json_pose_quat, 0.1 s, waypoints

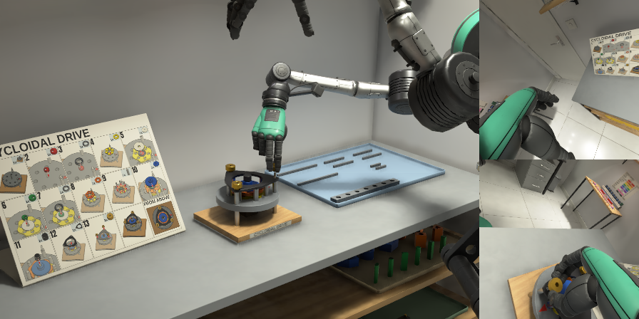R 492 -324 949, 2 0 -100, 22 97 0, 18, tips 16 30 124, 24 64 125, 6 63 125, -10 42 56, -22 41 51. L 540 188 1365, 0 1 -100, -100 0 0, 96, tips 15 12 123, 21 -106 124, 4 -106 125, -13 -107 122, -28 -104 102. Base. Camera 624 1384 1572, -3 -94 -34, -100 3 0
{"right": {"position": [0.492, -0.324, 0.949], "rotation": [0.008, 0.113, 0.994, -0.001], "gripper": 0.018, "thumb": [0.016, 0.030, 0.124], "index": [0.024, 0.064, 0.125], "middle": [0.006, 0.063, 0.125], "ring": [-0.010, 0.042, 0.056], "little": [-0.022, 0.041, 0.051]}, "left": {"position": [0.540, 0.188, 1.365], "rotation": [0.001, -0.707, 0.707, 0.002], "gripper": 0.096, "thumb": [0.015, 0.012, 0.123], "index": [0.021, -0.106, 0.124], "middle": [0.004, -0.106, 0.125], "ring": [-0.013, -0.107, 0.122], "little": [-0.028, -0.104, 0.102]}, "base": [0.000, 0.000, 0.000]}

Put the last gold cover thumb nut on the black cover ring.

{"right": {"position": [0.491, -0.325, 0.946], "gripper": 0.003, "thumb": [0.016, 0.042, 0.120], "index": [0.023, 0.057, 0.123], "middle": [0.006, 0.058, 0.123], "little": [-0.021, 0.041, 0.051]}, "left": {"position": [0.540, 0.188, 1.366], "rotation": [0.000, -0.707, 0.707, 0.000]}, "base": [0.000, 0.000, -0.001]}
